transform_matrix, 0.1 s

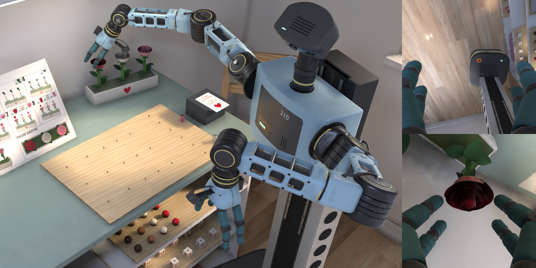R 373 -800 989, 37 -34 -87, 67 74 0, 61, tips 19 -39 131, 19 39 131, -19 39 132, -19 -39 131. L 447 233 1110, 0 0 -100, 0 -100 0, 112, tips 19 66 131, 19 -66 131, -19 -66 131, -19 66 131. Base. Camera 960 917 2012, -43 -67 -61, -87 49 8
right matrix: -0.642 0.671 0.371 0.373 0.581 0.741 -0.337 -0.800 -0.501 0.000 -0.865 0.989; gripper: 0.061; thumb: 0.019 -0.039 0.131; index: 0.019 0.039 0.131; middle: -0.019 0.039 0.132; ring: -0.019 -0.039 0.131
left matrix: 1.000 0.000 -0.003 0.447 0.000 -1.000 0.001 0.233 -0.003 -0.001 -1.000 1.110; gripper: 0.112; thumb: 0.019 0.066 0.131; index: 0.019 -0.066 0.131; middle: -0.019 -0.066 0.131; ring: -0.019 0.066 0.131
base: 0.000 0.000 0.000

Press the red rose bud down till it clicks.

right matrix: -0.642 0.671 0.371 0.373 0.581 0.741 -0.337 -0.800 -0.501 -0.001 -0.865 0.983; gripper: 0.062; middle: -0.019 0.040 0.132; ring: -0.019 -0.039 0.132
left matrix: 1.000 0.000 -0.002 0.447 0.000 -1.000 0.000 0.233 -0.002 0.000 -1.000 1.110
